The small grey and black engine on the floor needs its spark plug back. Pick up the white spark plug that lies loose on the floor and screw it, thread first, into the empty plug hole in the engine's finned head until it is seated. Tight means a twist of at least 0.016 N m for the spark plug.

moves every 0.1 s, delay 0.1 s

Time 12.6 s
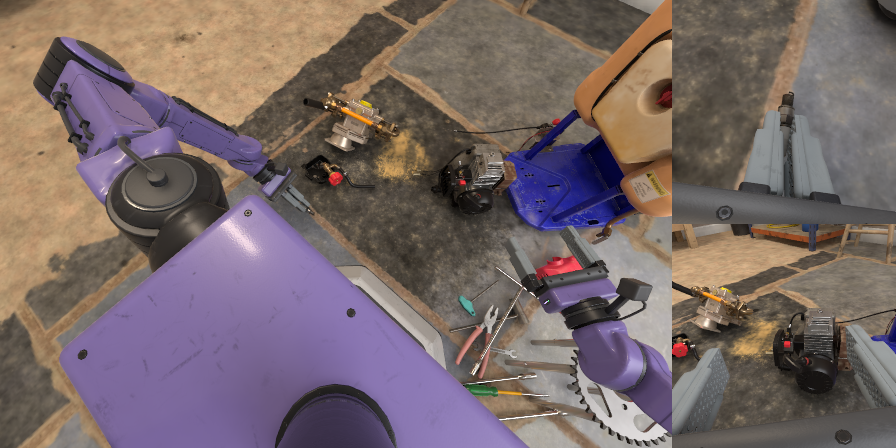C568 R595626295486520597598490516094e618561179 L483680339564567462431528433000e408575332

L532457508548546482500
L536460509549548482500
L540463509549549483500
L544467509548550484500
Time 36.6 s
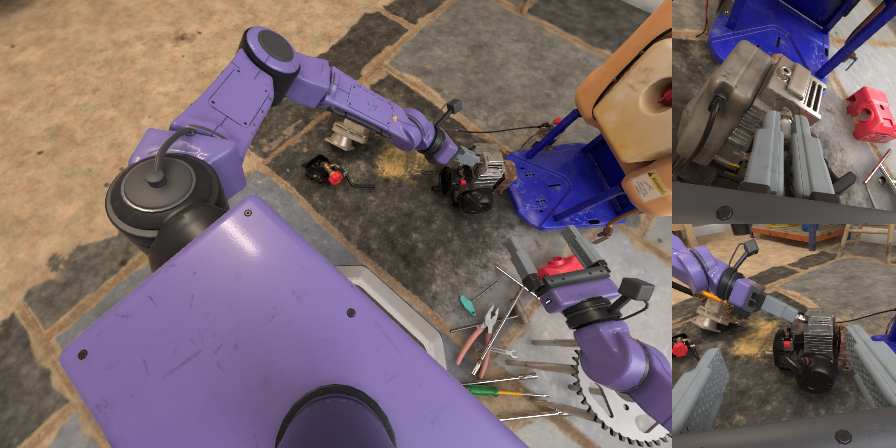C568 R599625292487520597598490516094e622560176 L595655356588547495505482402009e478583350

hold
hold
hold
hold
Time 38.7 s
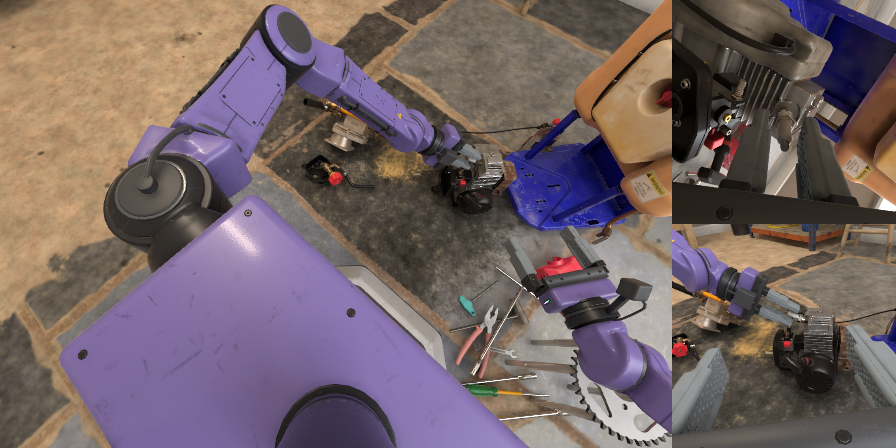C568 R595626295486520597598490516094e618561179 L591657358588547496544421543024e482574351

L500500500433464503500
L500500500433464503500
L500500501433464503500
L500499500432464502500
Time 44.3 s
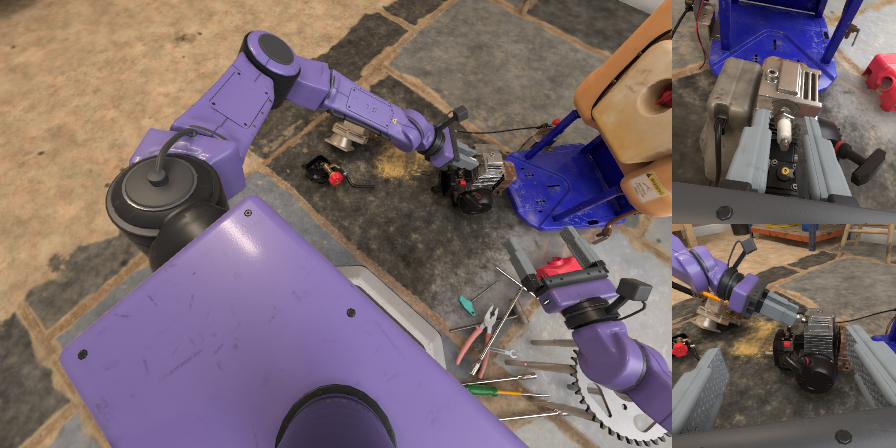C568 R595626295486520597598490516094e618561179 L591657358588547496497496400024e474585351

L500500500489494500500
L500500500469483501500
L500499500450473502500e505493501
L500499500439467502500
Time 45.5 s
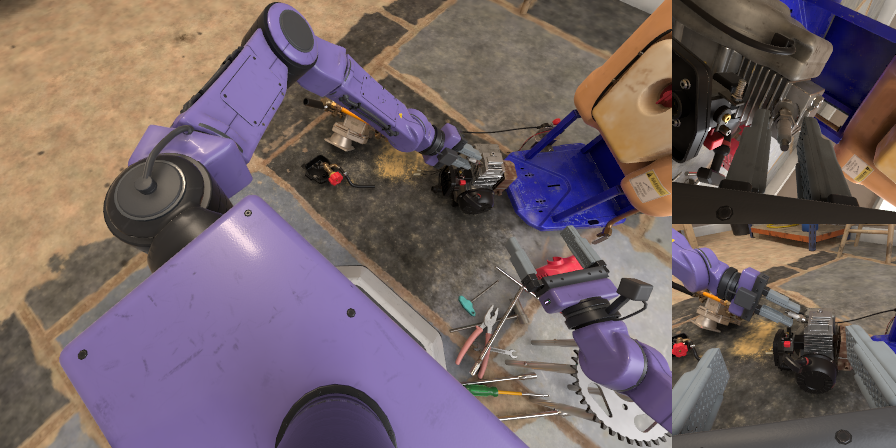C568 R595626295486520597598490516094e618561179 L591657358588547496542426552024e482574351

L500500500432464502500
L500500500432464503500
L500500500432464503500e507494498
L500500500432464503500
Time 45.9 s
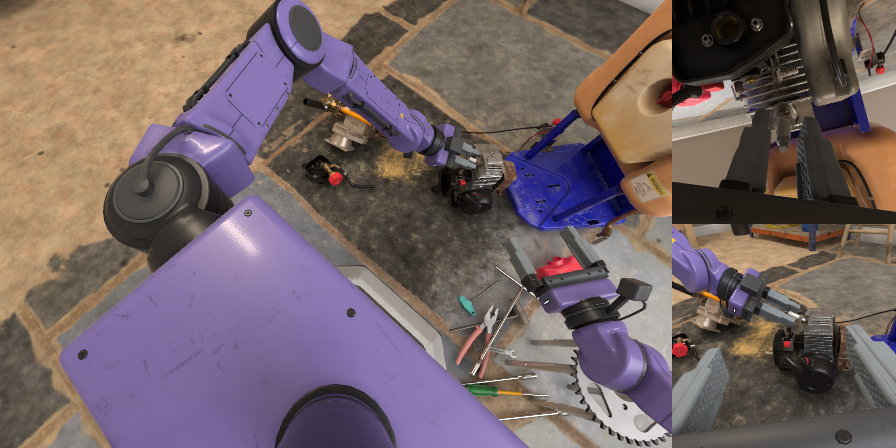C568 R595626294486520597598490516094e618561179 L591657357588547495512487599024e485572350

L500500500432464503500
L500500500433464503500
L500499500433464503500e504497499
L500500500432464503500
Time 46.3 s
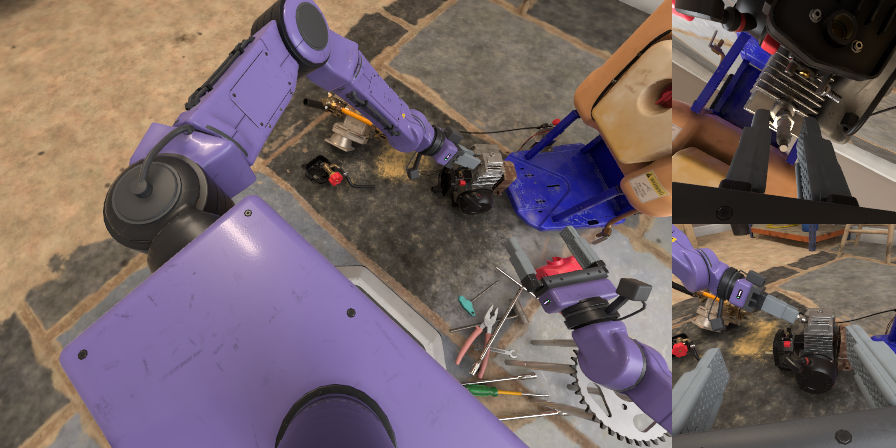C568 R595626295486520597598490516094e618561179 L591657358588547495478550584024e487570349

L500500500432463502500
L500500500432463502500
L500500500432464502500
L500500500432464502500
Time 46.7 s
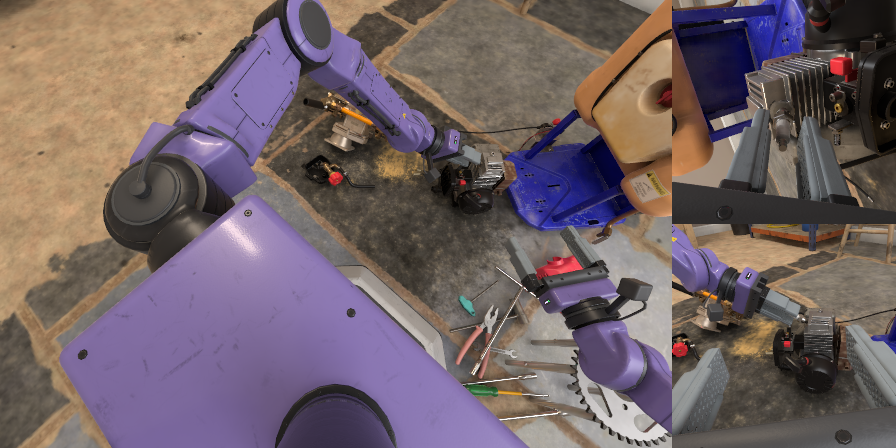C568 R595626295486520597598490516094e618561179 L591657358588547496453588502024e488569349

L500500500432464503500e503498499
L500500500432464503500
L500500500441468502494
L500500500456476501500
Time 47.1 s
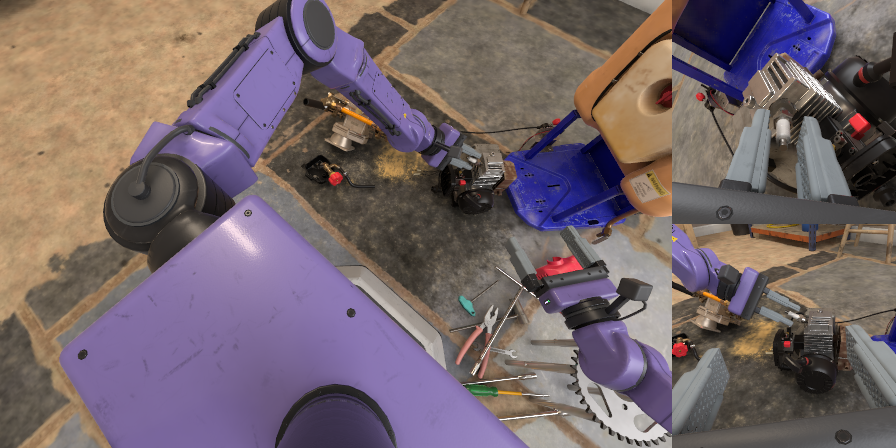C568 R595626295486520597598490516094e618561179 L591657358588547496464561430018e489568348

L500500500473485501482
hold
L500500500
hold
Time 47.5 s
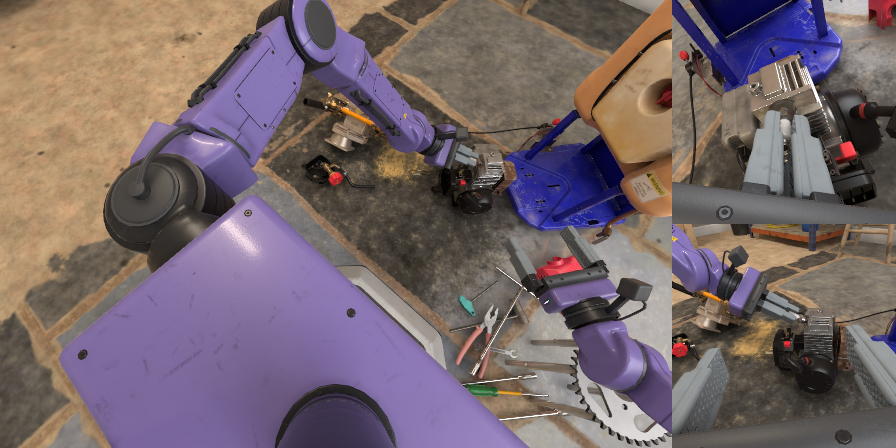C568 R595626295486520597598490516094e618561179 L591657358588547496470548417009e489568348

L500500500511506500500
L500500500532517499500e497501501
L500500500551528498500
L500500500562534498500
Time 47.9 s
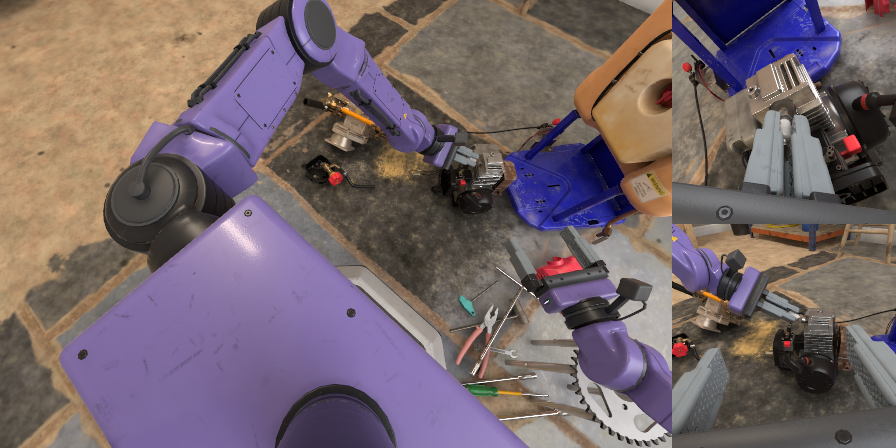C568 R595626295486520597598490516094e618561179 L591657358588547496461568438009e489568348

L500500500567536498500e496503502
L500500500568536498500
L500500500569537497500
L500500500569537498500
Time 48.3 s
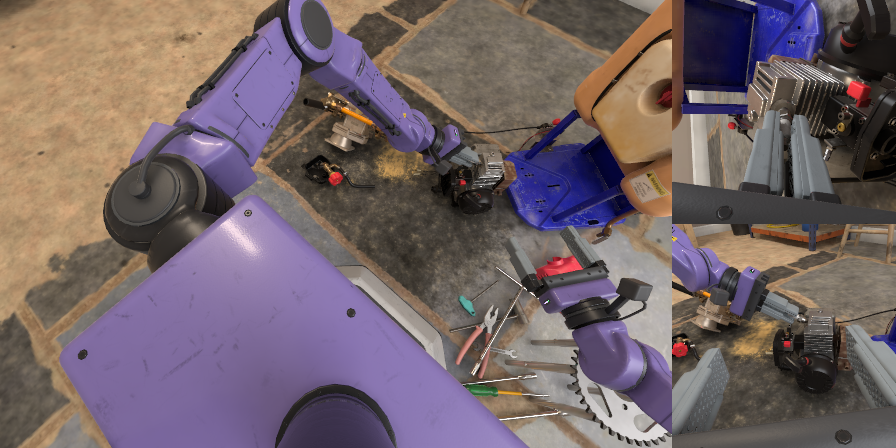C568 R595626295486520597598490516094e618561179 L591657358588547496454587518009e488569349

L500500500569537498500e496504501
L500500500569537498500
L500500500569537498500
L500501500569537498500
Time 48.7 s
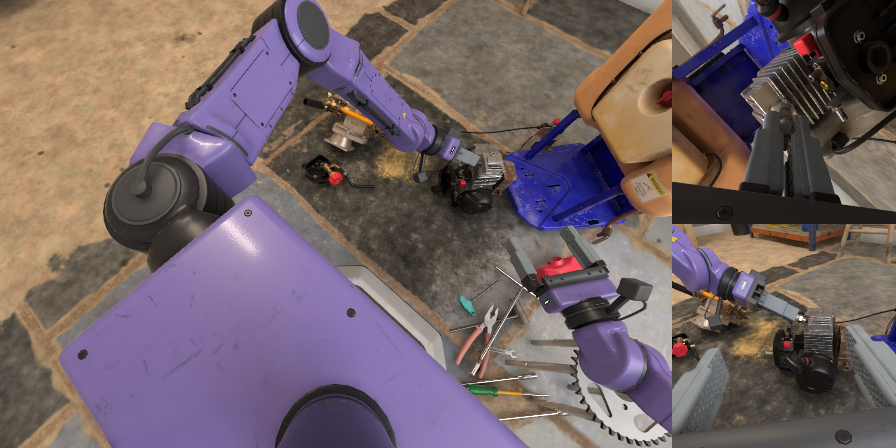C568 R595626295486520597598490516094e618561179 L591657358588547496480546587009e486570349

L500501500569537497500e493507502
L500501500569537497500
L500501500569537498500
L500501500569537498500
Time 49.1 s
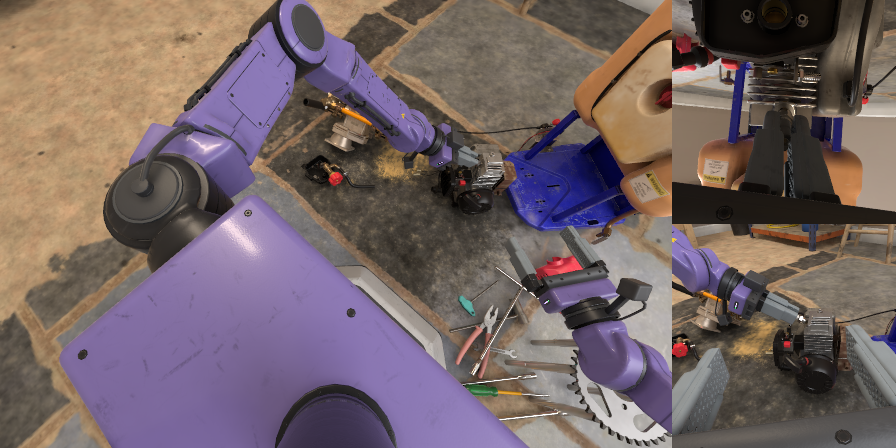C568 R595626295486520597598489516094e619561179 L592657358588547496520471594009e485572350

L500501500569537498500
L500501500569537497500e492509502
L500501500569537497500
L500500500569537497500e488514503
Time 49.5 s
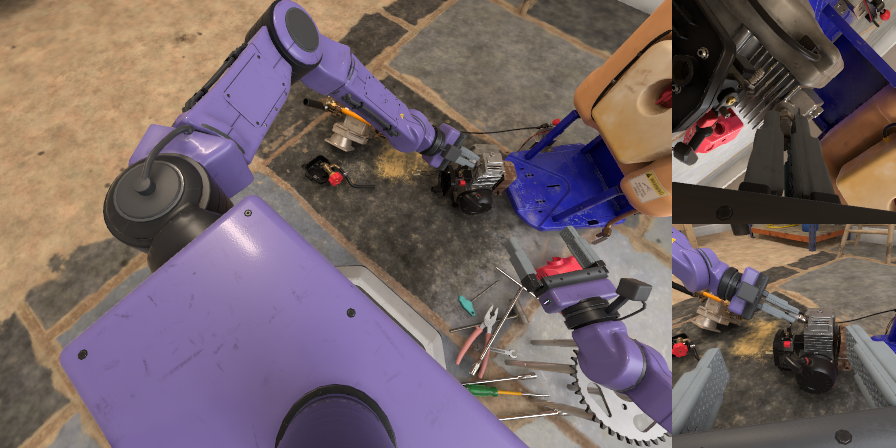C568 R595626295486520597598489516094e618561179 L592657358588547495547415523009e482574351

L500500500569537497500
L500500500569537497500
L500500500569537497500
L500500500569537497500
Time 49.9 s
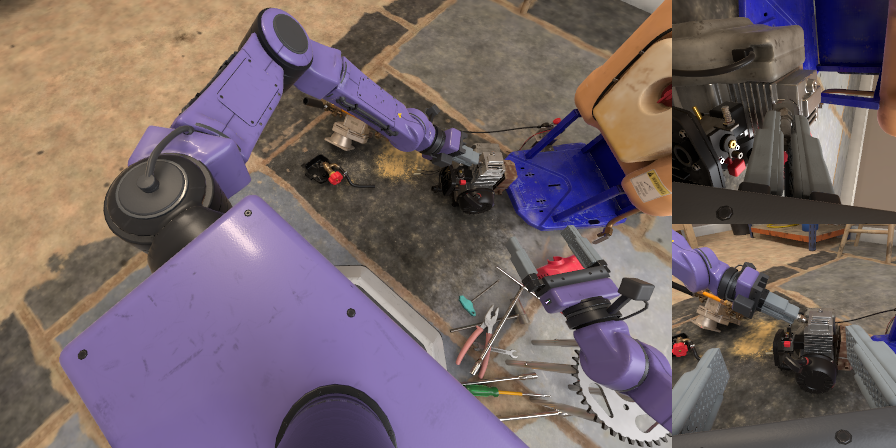C568 R599625292487520597598490516094e622560176 L596656355588547495539423449009e483577350

L500500500569537497500
L500500500569537497500
L500500500557531498500
L500500500537520498500
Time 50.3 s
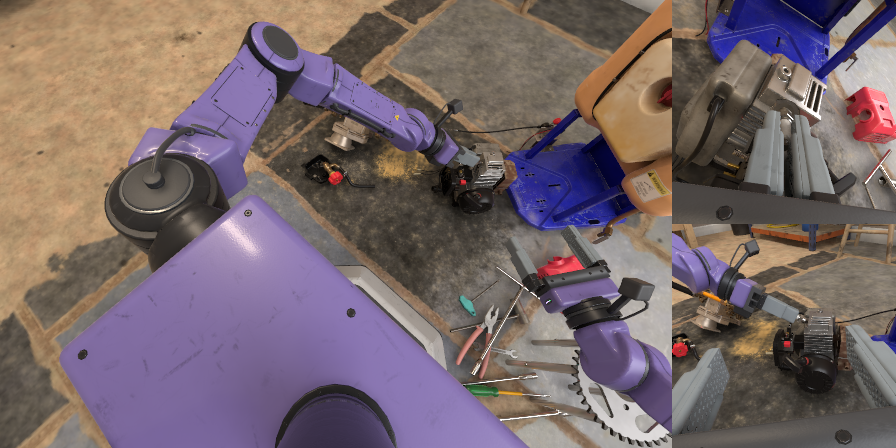C568 R599625292487520597598490516094e622560176 L596656356588547495505481402009e479582350

hold
hold
hold
L500500500500500500500
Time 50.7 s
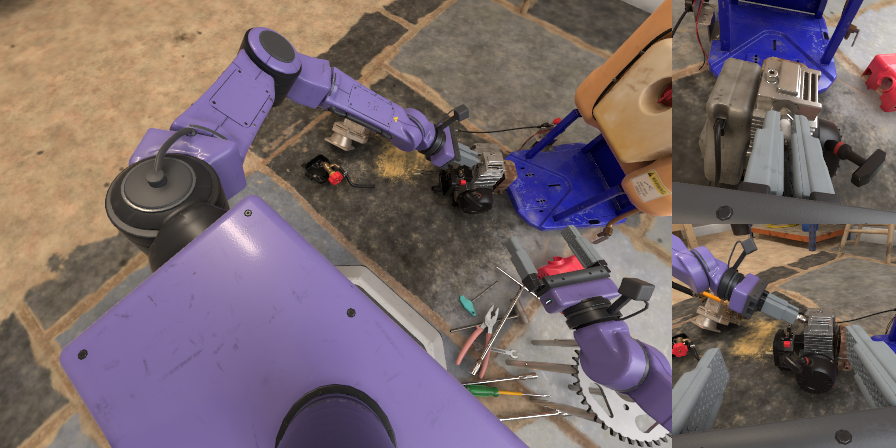C568 R599625292487520597598490516094e622560176 L596656356588547495497496400009e478583350

hold
hold
L500500500500500500515
hold
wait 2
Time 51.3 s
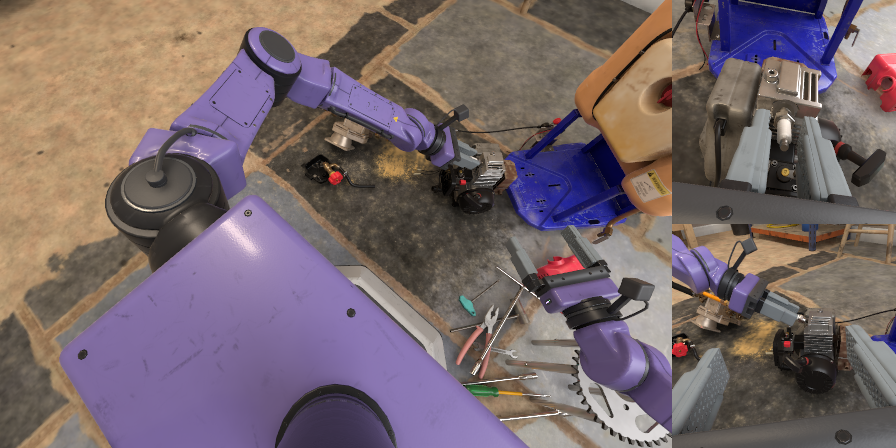C568 R599625292487520597598490516094e622560176 L596656356588547495497496400024e478583350

L500500500496498500500
L500500500479489501500
L500500500459478501500e505494500
L500499500443469502500
L500499500436465502500e509488500
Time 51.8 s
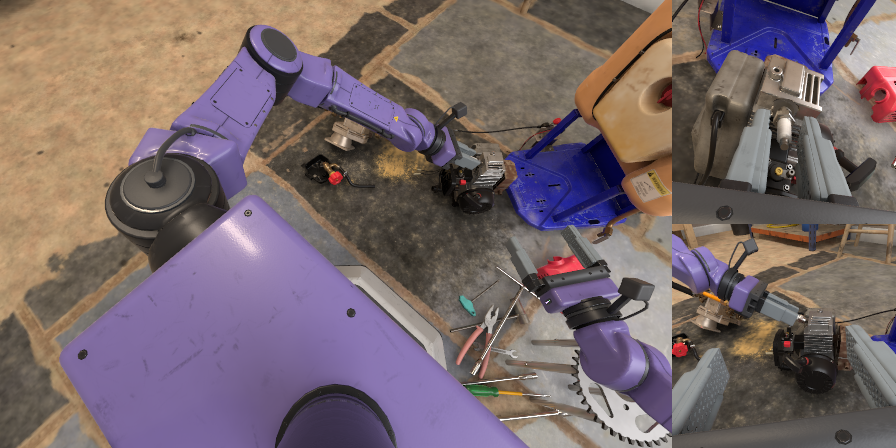C568 R599625292487520597598490516094e622560177 L596656355588547495515462409024e480581350

L500499500433464503500e511486500
L500499500433464503500
L500500501433464503500
L500500500433464502500
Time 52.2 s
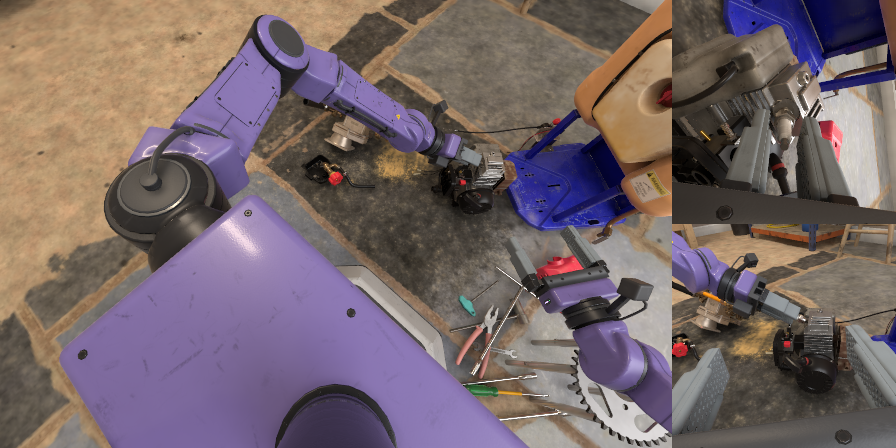C568 R595626295486520597598490516094e618561179 L591657357588547496542418460024e479577351

L500500501433464502500
L500500500432464502500
L500500501432464503500
L500500500432464503500e507493498
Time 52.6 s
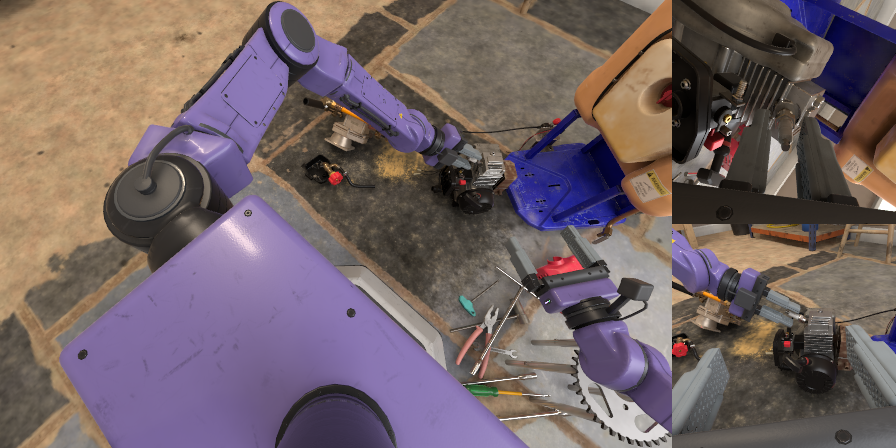C568 R599625292487520597598490516094e622560177 L596656355588547495542426552024e488572348

L500500501433464503500
L500500500432464503500
L500500500432464503500
L500499500432464503500
